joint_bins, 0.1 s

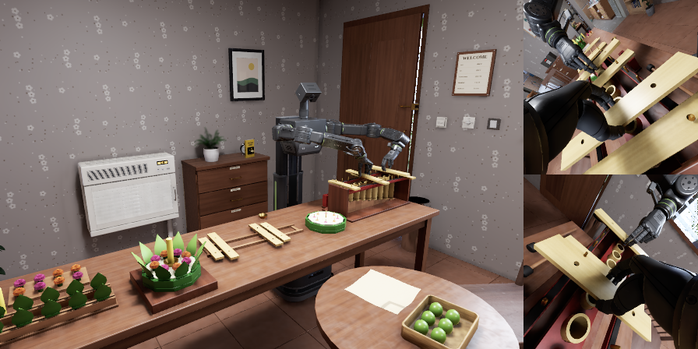R joints 96 16 -107 76 128 -49 -47, 534 55 993, -3 0 -100, -2 100 0, 35, tips 14 15 104, 20 63 105, 4 63 105, -8 36 47, -18 35 43. L joints 85 57 -88 79 123 -75 -73, 531 270 995, -1 0 -100, 0 100 0, 35, tips 13 -15 104, 20 -63 106, 5 -63 105, -8 -35 47, -18 -35 43. Torso joints 746. Base. Camera 1786 -1457 1488, -81 53 -25, 55 84 -1

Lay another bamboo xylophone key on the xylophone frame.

128 128 127 130 126 131 129 65 128 128 128 128 128 128 128 128 128 128 128 128 128 128 128 127 128 128 128 128 128 128 65 128 128 128 128 128 128 128 128 128 128 128 128 128 128 128 128 128 128 128
